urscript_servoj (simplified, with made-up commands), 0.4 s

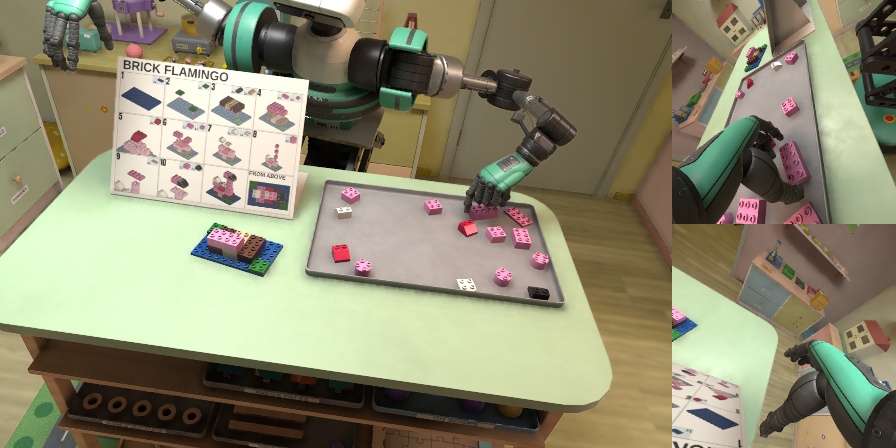R joints 18 114 30 103 108 -78 24, 497 -360 1106, 0 0 -100, 100 0 0, 96, tips 15 -12 123, 21 106 124, 4 106 125, -13 107 122, -28 104 102. L joints 127 128 -99 118 115 -86 -64, 299 464 836, -1 1 -100, -56 82 2, 52, tips 15 -1 124, 15 -93 126, 6 -43 74, -10 -40 66, -21 -39 59. Torso joints 123. Base. Camera 1286 357 1499, -75 -18 -63, -29 95 7
right: servoj([0.3109, 1.9966, 0.5306, 1.7894, 1.8767, -1.3650, 0.4224])
right: rq_move(0)
right: set_thumb([0.015, -0.012, 0.123])
right: set_index([0.021, 0.106, 0.124])
right: set_middle([0.004, 0.106, 0.125])
right: set_ring([-0.013, 0.107, 0.122])
right: set_little([-0.028, 0.104, 0.102])
left: servoj([2.2154, 2.2393, -1.7293, 2.0515, 2.0042, -1.5028, -1.1142])
left: rq_move(117)
left: set_thumb([0.015, -0.001, 0.124])
left: set_index([0.015, -0.093, 0.126])
left: set_middle([0.006, -0.043, 0.074])
left: set_ring([-0.010, -0.040, 0.066])
left: set_little([-0.021, -0.039, 0.059])
set_torso([0.123])
set_base([0.000, 0.000, 0.0000])

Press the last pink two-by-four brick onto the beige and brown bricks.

left: servoj([2.2092, 2.2430, -1.7529, 2.0501, 1.9946, -1.4801, -1.1312])
left: rq_move(149)
left: set_thumb([0.015, -0.010, 0.124])
left: set_index([0.015, -0.085, 0.125])
left: set_middle([0.006, -0.044, 0.074])
left: set_little([-0.021, -0.040, 0.059])
set_base([0.000, 0.000, -0.0001])
